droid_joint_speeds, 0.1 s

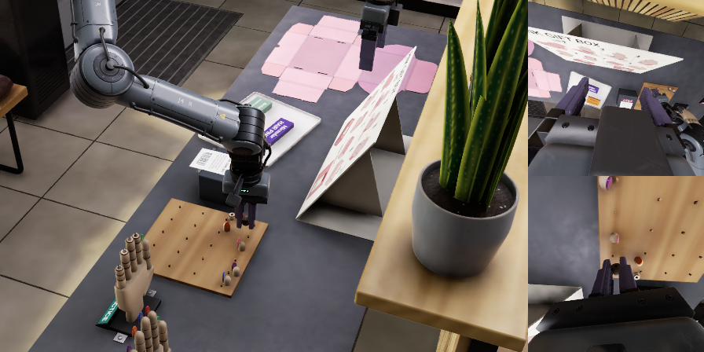R joints 29 46 -60 81 -62 -33 0, 397 -318 57, 0 0 -100, -97 -26 0, 15. L joints 44 -20 -25 66 10 -114 22, 575 -54 377, 0 0 -100, 0 -100 0, 94. Torso joints 630. Base. Camera 821 -1441 1163, -25 73 -63, 94 35 3

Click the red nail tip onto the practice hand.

[-0.01, 0.37, -0.07, 0.12, 0.12, 0.26, -0.77, 1.00, 0.00, 0.01, 0.00, 0.00, 0.00, 0.00, 0.00, 0.00, -0.001, 0.000, 0.000, 0.00]
